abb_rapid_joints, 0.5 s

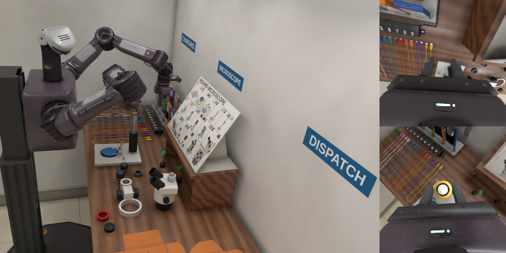R joints 126 17 -97 121 -56 -3 -25, 409 113 263, 42 45 -79, 72 -69 -1, 47. L joints 134 19 -138 79 -69 46 -36, 569 197 244, -1 0 -100, 8 -100 0, 42. Torso joints 653. Base. Camera 133 -1339 942, 33 83 -45, 94 -31 11
T_ROB_R: MoveAbsJ [126.0,16.9,-97.0,120.8,-56.4,-2.7,-25.4], vmax, fine, tool0;
T_ROB_R: g_MoveTo 46.9;
T_ROB_L: MoveAbsJ [134.1,19.4,-138.0,78.8,-69.4,46.0,-35.6], vmax, fine, tool0;
T_ROB_L: g_MoveTo 42.3;
Set_torso [653.3];
Set_base [0.0,0.0,0.0];

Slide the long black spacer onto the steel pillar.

T_ROB_R: MoveAbsJ [124.5,16.4,-98.2,121.4,-55.7,-5.0,-25.4], vmax, fine, tool0;
T_ROB_R: g_MoveTo 31.8;
T_ROB_L: MoveAbsJ [134.1,19.3,-138.0,78.8,-69.4,46.0,-35.6], vmax, fine, tool0;
